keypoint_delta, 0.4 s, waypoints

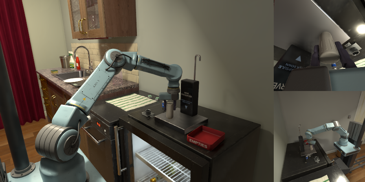R 185 386 962, 0 100 -1, -100 0 6, 38. Base. Camera 474, -1 28 96, 100 4 0

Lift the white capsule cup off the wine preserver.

R500500500462500503539500498 B500500500
